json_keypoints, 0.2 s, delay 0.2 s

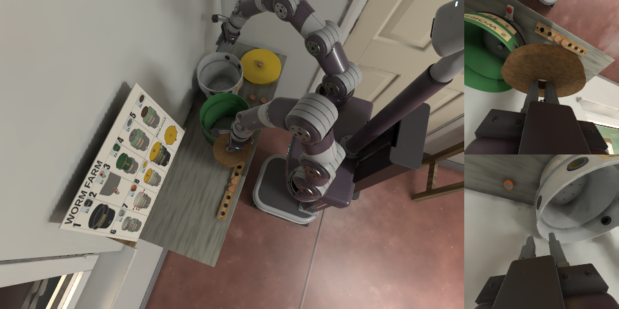R 601 -349 236, 42 25 -87, -51 86 0, 30. L 365 137 328, 24 12 -96, -27 96 5, 15. Base. Camera 225 455 1310, 12 -28 -95, -94 -35 -2
{"right": {"points": [549.7, -379.0, 340.7, 613.4, -370.5, 236.3, 587.9, -327.4, 236.3]}, "left": {"points": [336.8, 122.0, 444.1, 360.2, 153.6, 329.3, 369.9, 119.6, 327.4]}, "base": [0.0, 0.0, 0.000]}

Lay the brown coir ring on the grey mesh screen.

{"right": {"points": [550.0, -379.2, 340.4, 613.6, -370.6, 236.0, 588.2, -327.4, 236.0]}, "left": {"points": [388.7, 41.6, 444.4, 413.0, 71.4, 328.0, 419.0, 21.8, 327.3]}, "base": [0.2, 0.2, 0.000]}
